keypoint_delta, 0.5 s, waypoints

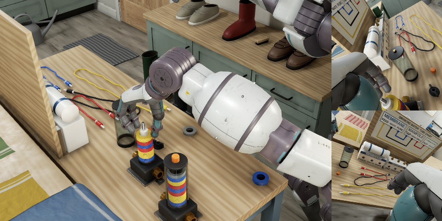R 75 515 1364, 0 100 0, -96 0 -29, 119, tips 21 -14 152, 30 130 154, 6 130 155. L -93 699 889, 0 100 -1, 84 0 -55, 43, tips 22 -25 153, 30 -88 154, 5 -88 154. Camera 859, -3 59 81, 100 5 0

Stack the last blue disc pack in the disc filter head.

R500500500t500500500i500500500 L560442491525500484476500516t500513500i500484500m500484500
